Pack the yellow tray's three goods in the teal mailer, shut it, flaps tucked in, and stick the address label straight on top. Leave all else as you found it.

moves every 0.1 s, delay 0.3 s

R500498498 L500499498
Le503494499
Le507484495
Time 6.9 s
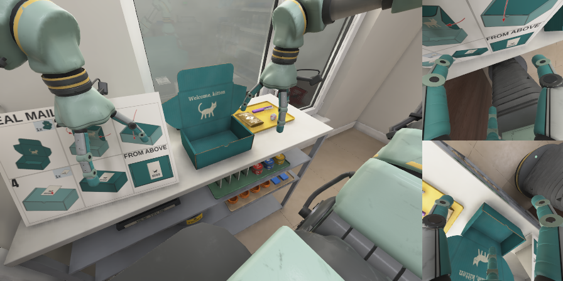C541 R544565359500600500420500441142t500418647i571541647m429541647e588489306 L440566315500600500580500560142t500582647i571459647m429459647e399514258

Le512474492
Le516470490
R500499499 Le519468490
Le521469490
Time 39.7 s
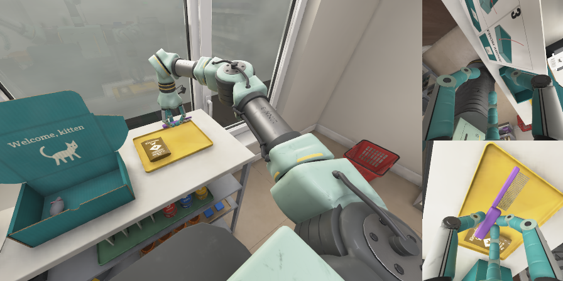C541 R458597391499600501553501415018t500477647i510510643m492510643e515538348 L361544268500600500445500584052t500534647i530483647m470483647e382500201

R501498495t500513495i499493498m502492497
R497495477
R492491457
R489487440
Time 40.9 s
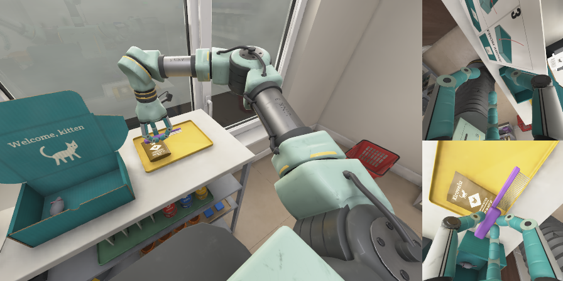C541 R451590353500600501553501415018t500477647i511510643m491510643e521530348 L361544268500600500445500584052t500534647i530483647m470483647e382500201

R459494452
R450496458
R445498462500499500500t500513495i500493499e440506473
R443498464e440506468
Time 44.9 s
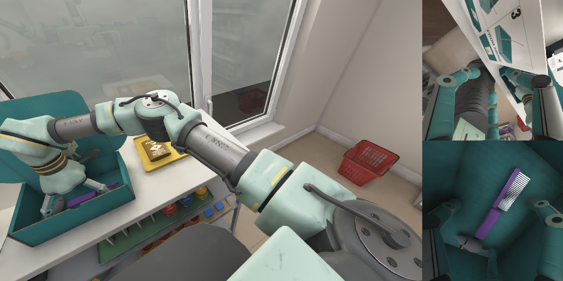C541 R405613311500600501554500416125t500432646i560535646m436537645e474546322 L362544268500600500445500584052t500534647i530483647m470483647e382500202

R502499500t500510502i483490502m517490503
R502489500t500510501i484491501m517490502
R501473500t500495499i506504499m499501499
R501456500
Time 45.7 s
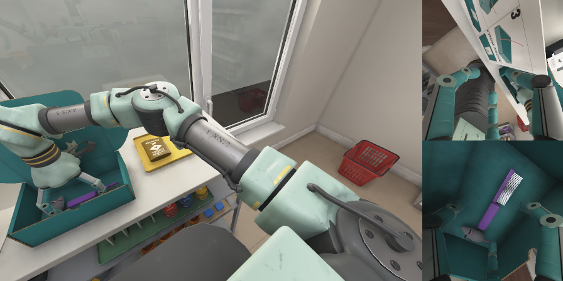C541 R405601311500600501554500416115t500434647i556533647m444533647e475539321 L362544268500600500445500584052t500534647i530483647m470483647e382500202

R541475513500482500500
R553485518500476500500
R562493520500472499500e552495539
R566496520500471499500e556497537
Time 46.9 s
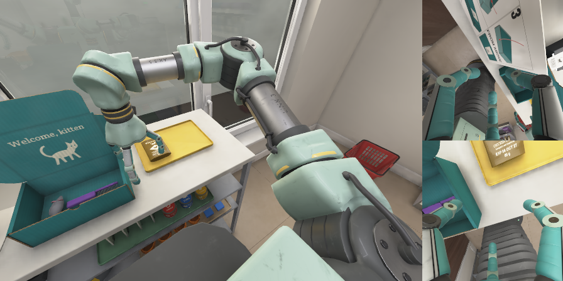C541 R453586328500600501597500478118t500433647i558534647m442533646e521526346 L361544268500600500445500584052t500534647i530483647m470483647e382500202

R495513550500470499500
R481516555500471499500
R473517558500470499500
R471517559500470500500
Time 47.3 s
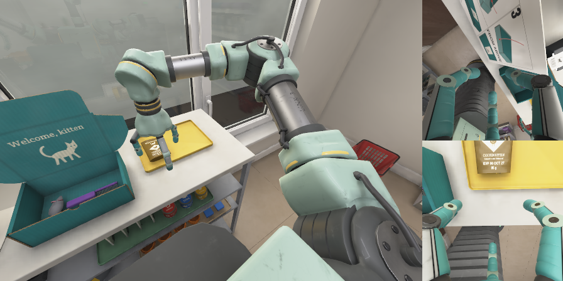C541 R460589341500600500599500512118t500433647i558534647m442533646e530527349 L361544268500600500445500584052t500534647i530483647m470483647e381500202

R471517559500470500500
R477513549501475501500
R486508530
hold
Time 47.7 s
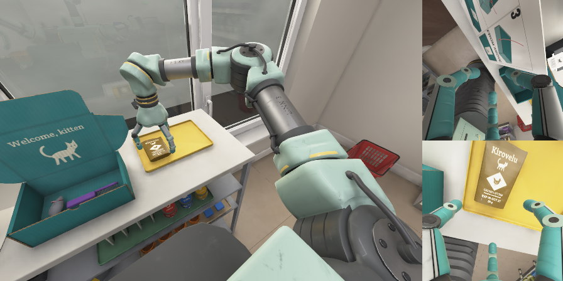C541 R451595360501600499590499544118t500433647i558534647m442533646e520530347 L361544268500600500445500584052t500534647i530483647m470483647e382500201

L502498499
hold
hold
R501513499
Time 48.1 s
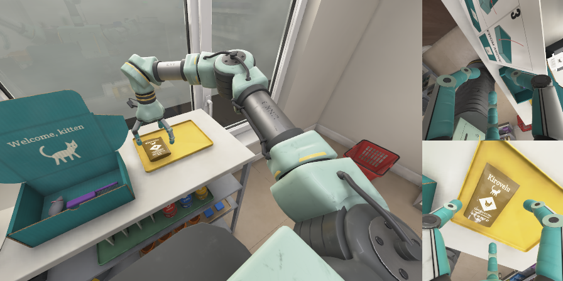C541 R447598368500600500583500556118t500433647i558534647m442533646e514532346 L362544268500600500445500584052t500534647i530483647m470483647e382500201

R502527499500499500500
R502534498
R502530499
R502524499
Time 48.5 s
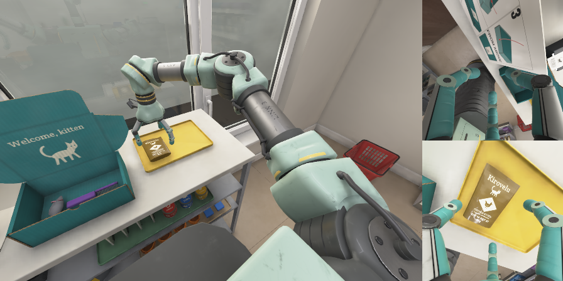C541 R447601368500600500583500556118t500433647i558534647m442533646e514535347 L361544268500600500445500584052t500534647i530483647m470483647e382500202

R502521499
R501514499
R501507499
hold
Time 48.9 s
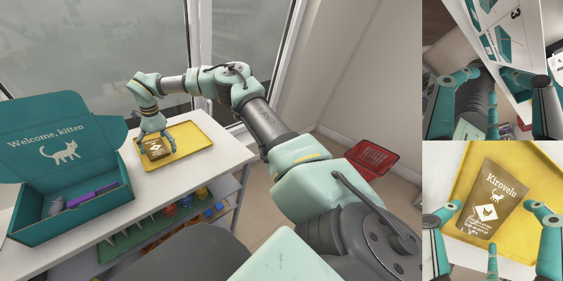C541 R447611368500600500582499557118t500433647i558534647m442533646e514540348 L361544268500600500445500584052t500534647i530483647m470483647e382500201

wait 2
Rt500510500i493496500m508495500
Rt500513500i490494500m511493500
Rm511493500
Ri490494500m512493501
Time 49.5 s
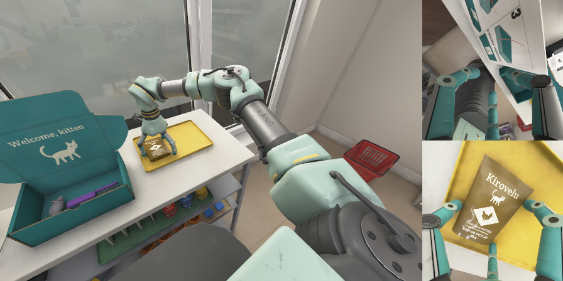C541 R447612368500600500582500557118t500433647i558534647m442534646e514541348 L361544268500600500445500584052t500534647i530483647m470483647e382500202

Rt500499500i489493500m512493500
Rt500495500m512493501
Ri489493500m501499500
Ri489493500
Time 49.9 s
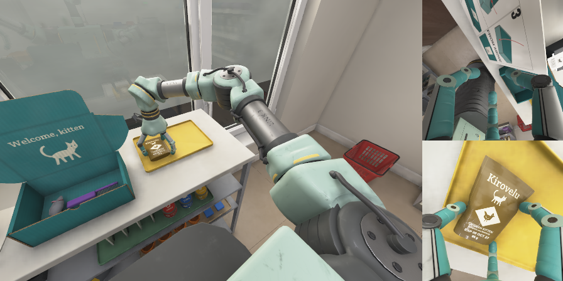C541 R447612368500600500582500557103t500440646i551530646m448530646e514541348 L361544268500600500445500584052t500534647i530483647m470483647e382500202

Ri489494500
Ri490494500
Ri490493500
Rt500509501i498498500m505498501
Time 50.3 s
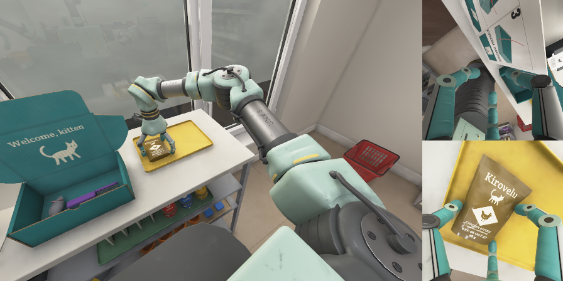C541 R447612368500600501582499557100t500433646i542525646m449529646e514541348 L361544268500600500445500584052t500534647i530483647m470483647e382500202

Rt500514501i493495499m510494501
Rt500518500i488492498m516491500
Rt500515500i486491498m516490500
Rt500513500i488492498m516490499
Rt500512499i491494498m515490498
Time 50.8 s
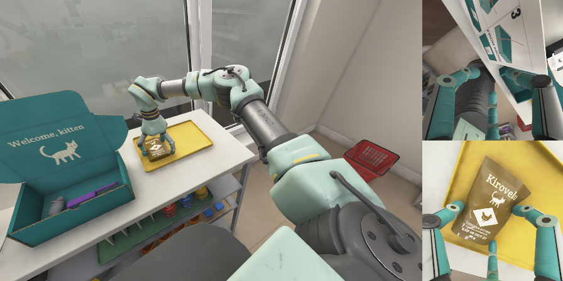C541 R447612368500600501582499557093t500440647i540524646m451529646e514541348 L361544268500600500445500584052t500534647i530483647m470483647e382500202

Rt500513499i492495498m513492498
R502499500t500514498i491495498m512492498
R502493500t500513499i491495498m511493498
R502482500t500512499i490495498m512493498
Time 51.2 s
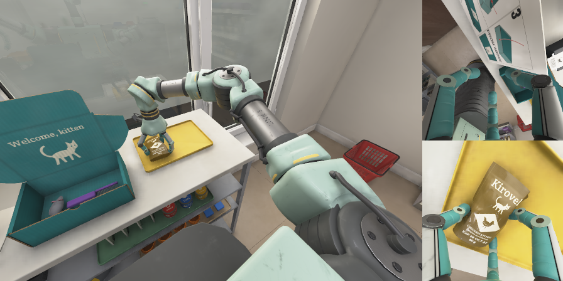C541 R447612368500600500582500557069t500449646i528516645m463522646e514541348 L361544268500600500445500584052t500534647i530483647m470483647e382500202

R502468499t500511499i490494498m512493498
R501457498t500510499i490494498m512493498
R501451499t500509498i491495498
R501457499t500506499i494497499m505497499
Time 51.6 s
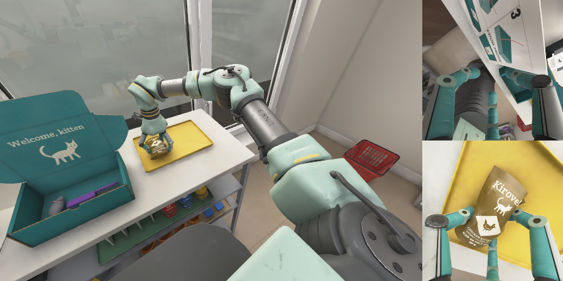C541 R447611368500600500582500557055t500459646i524514644m468518645e514540348 L361544268500600500445500584052t500534647i530483647m470483647e382500201

R501472499i497499500m503499500
Rt500502501i500499501m499500501
Rt500501500i500500501m498501501
R502499500t500500501i500500501
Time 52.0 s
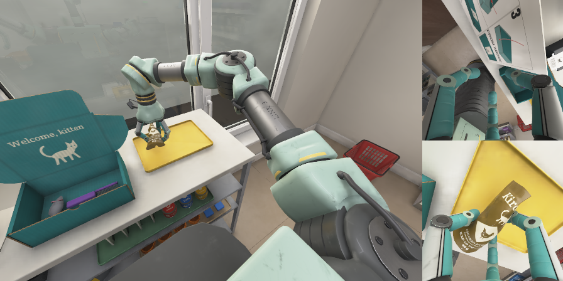C541 R447595368500600501582500557037t500466645i517510644m477513644e515530346 L361543268500600500445500584052t500534647i530483647m470483647e382500201

Rt500501500m499500501
Rt500501500i500499500m499500501
Rm499500501
hold
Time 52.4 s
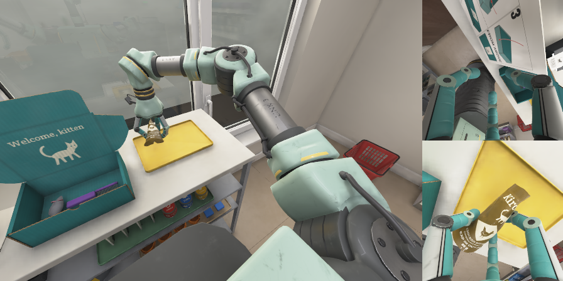C541 R447594368500600500582500557041t500465646i519512646m476515645e515530346 L361544268500600500445500584052t500534647i530483647m470483647e382500201

R502499499i500499500m499500500
Rt500501500
hold
Ri500499500
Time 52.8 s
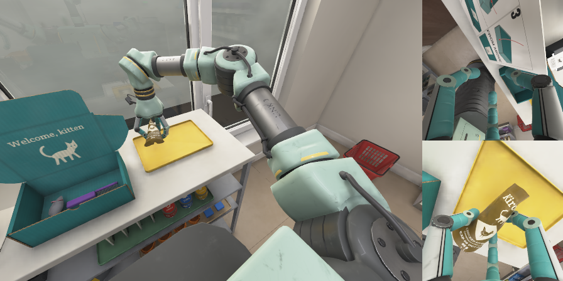C541 R447594368500600500582499557043t500465647i519513646m475515646e515530346 L361544268500600500445500584052t500534647i530483647m470483647e382500201

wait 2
R503479495500502500500
R507463488500506500500
R515461471500515501500
R523474453499525501500
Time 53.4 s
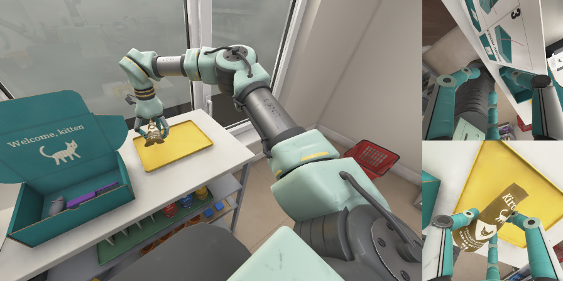C541 R448594368500600500582499557043t500464647i519513646m474516646e515530346 L361544268500600500445500584052t500534647i530483647m470483647e382500201

R528488441499532501500
R526494437499535500500
R514496440499535500500
R497497445499535500500
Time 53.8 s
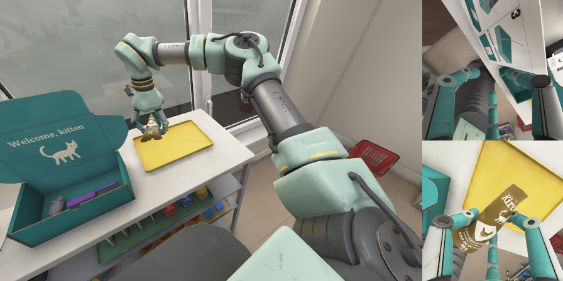C541 R452583358500600500591500540044t500464647i520513646m474516646e524523346 L361544268500600500445500584052t500534647i530483647m470483647e382500201

R474497453499535500500
R456497459499536500500
R443497464499536500500
R437498466499536500500
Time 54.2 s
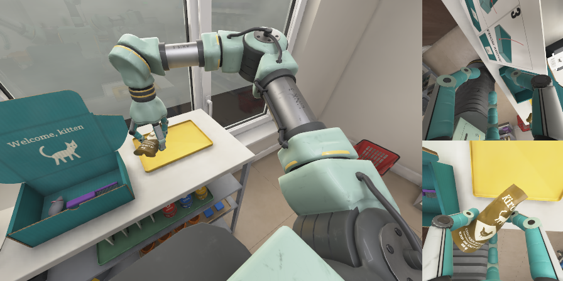C541 R456582339499600500600501501044t500464647i519513646m474516646e524522346 L361543268500600500445500584052t500534647i530483647m470483647e381500202

R436498467500535500500
R436498467500535500500
R436497467500535501500
R437498468500535501500
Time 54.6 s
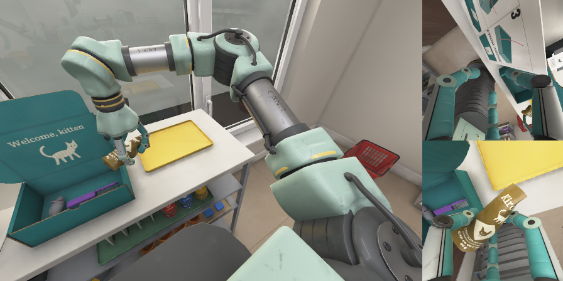C541 R440582328500600499594500466044t500464647i519513646m474516646e509522341 L361544268500600500445500584052t500534647i530483647m470483647e382500202

R445506472500531501500
R456517478501526501500
R473532486501517501500
R486542492e481535495
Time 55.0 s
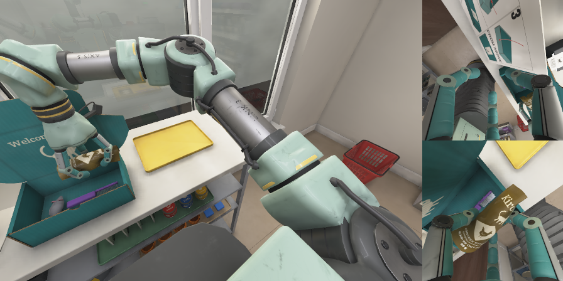C541 R418582317500600499573499431044t500464647i519513646m474516646e488524329 L361544268500600500445500584052t500534647i530483647m470483647e382500202

R496547497
R500546499
R501539499
R501530499
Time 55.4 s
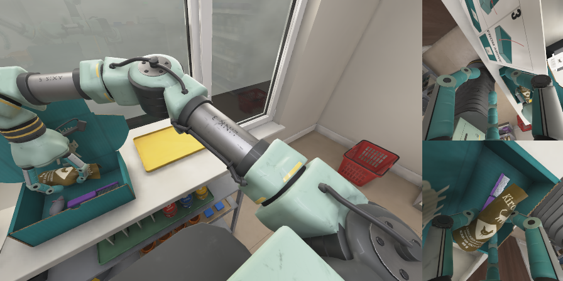C541 R406593311500600500554500416044t500464647i519513646m474516646e476534322 L362544268500600500445500584052t500534647i530483647m470483647e382500202

R501517499
hold
hold
hold
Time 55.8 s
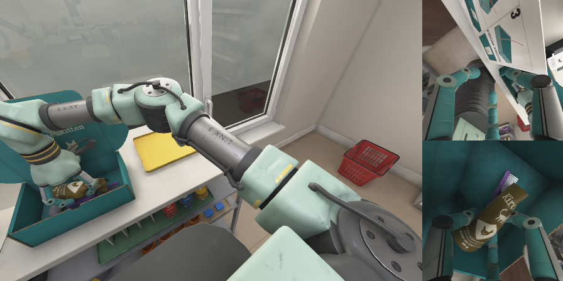C541 R406606311500600500554500416044t500464647i519513646m474516646e475542323 L362544268500600500445500584052t500534647i530483647m470483647e382500202

hold
hold
R502498500
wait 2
Rt500499500i503500501m497501501
Rt500491500i514506501m488506501
Rt500482500i526513501m479511501
Rt500481499i528514499m478512499
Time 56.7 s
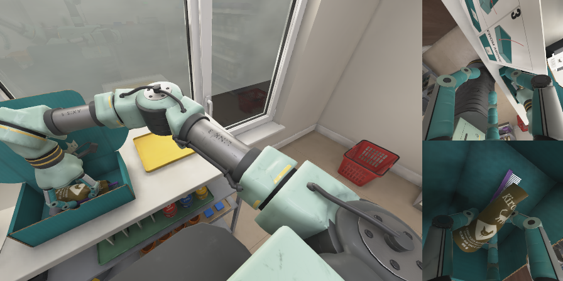C541 R406607311500600500554500416044t500464647i520513646m474516646e475543323 L362544268500600500445500584052t500534647i530483647m470483647e382500202

Rt500485499i525513498m481510498
Rt500491499i513507498m488506498
Rt500498500i504503499m496502500
R502498500i499500500m501500500
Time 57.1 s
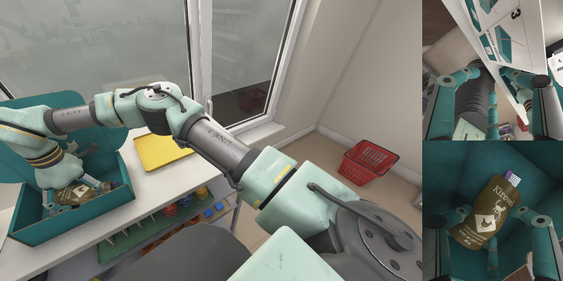C541 R406607311500600500554500416082t500448647i540523648m458525648e475542323 L362544268500600500445500584052t500534647i530483647m470483647e382500202

hold
Rt500501500m502499500
hold
R501498499
hold
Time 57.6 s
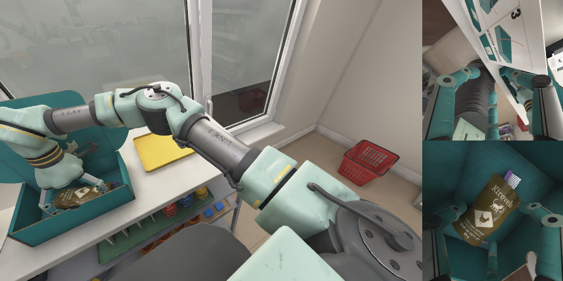C541 R406607311500600500554500416101t500442646i551529646m450530646e476542323 L362544268500600500445500584052t500534647i530483647m470483647e382500202

hold
R502498500
R502498500
hold
R502498499
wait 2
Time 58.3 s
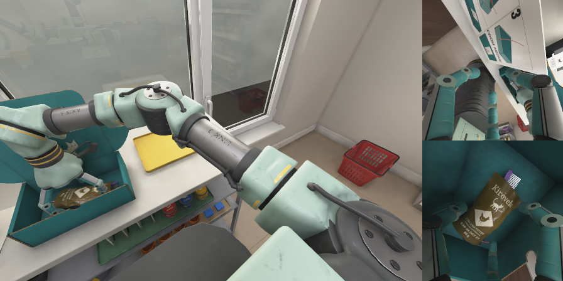C541 R406606311500600500554500416101t500442646i551529646m450529646e475542323 L362544268500600500445500584052t500534647i530483647m470483647e382500202

R501498500
hold
R506494503500506500500
R515488507500517500500
R523483512500527500500
R528481516500532500500
